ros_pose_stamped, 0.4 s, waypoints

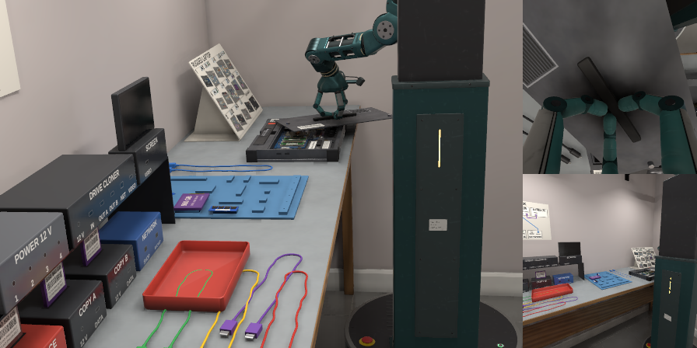R 304 297 49, -1 -1 -100, -83 56 0, 15, tips 0 -13 134, 19 11 137, -11 6 135. Base. Camera -1911 156 602, 93 17 -31, 16 -99 -6
pose: {position: {x: 0.3036, y: 0.2968, z: 0.0493}, orientation: {x: 0.470, y: -0.883, z: 0.003, w: 0.006}}
gripper: {position: 0.0154}
thumb: {thumb_x: 0.0000, thumb_y: -0.0130, thumb_z: 0.1338}
index: {index_x: 0.0193, index_y: 0.0111, index_z: 0.1367}
middle: {middle_x: -0.0110, middle_y: 0.0064, middle_z: 0.1346}
base: {forward: 0.0000, left: 0.0000, turn_left: 0.000}

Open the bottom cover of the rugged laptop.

pose: {position: {x: 0.3261, y: 0.2982, z: 0.0499}, orientation: {x: 0.382, y: -0.924, z: 0.006, w: 0.007}}
gripper: {position: 0.0008}
thumb: {thumb_x: 0.0000, thumb_y: -0.0105, thumb_z: 0.1318}
index: {index_x: 0.0083, index_y: 0.0041, index_z: 0.1297}
middle: {middle_x: -0.0050, middle_y: 0.0024, middle_z: 0.1295}
